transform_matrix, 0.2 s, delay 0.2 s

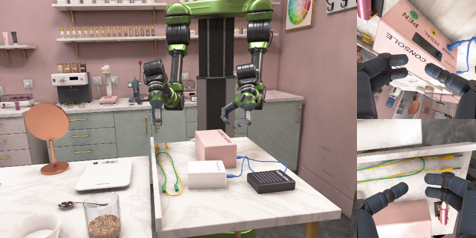R 571 -280 132, -5 -1 -100, -98 -20 5, 23, tips 0 -21 129, 12 20 130, -12 20 130. L 564 10 130, 16 -54 -83, 72 63 -27, 24, tips 0 21 130, 12 -20 131, -12 -20 131. Base. Camera 1537 -113 401, -97 -8 -24, -8 100 -3
right matrix: 0.201 -0.978 -0.051 0.571 -0.980 -0.201 -0.011 -0.280 0.000 0.052 -0.999 0.132; gripper: 0.023; thumb: 0.000 -0.021 0.129; index: 0.012 0.020 0.130; middle: -0.012 0.020 0.130
left matrix: -0.672 0.723 0.161 0.564 0.552 0.634 -0.541 0.010 -0.494 -0.275 -0.825 0.130; gripper: 0.024; thumb: 0.000 0.021 0.130; index: 0.012 -0.020 0.131; middle: -0.012 -0.020 0.131
base: 0.000 0.000 0.000

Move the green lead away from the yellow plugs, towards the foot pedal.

right matrix: 0.201 -0.978 -0.052 0.566 -0.980 -0.201 -0.009 -0.280 -0.002 0.052 -0.999 0.112; gripper: 0.024; index: 0.012 0.020 0.131; middle: -0.012 0.020 0.131
left matrix: -0.689 0.703 0.176 0.567 0.532 0.656 -0.535 0.027 -0.492 -0.275 -0.826 0.126; gripper: 0.023; index: 0.012 -0.020 0.130
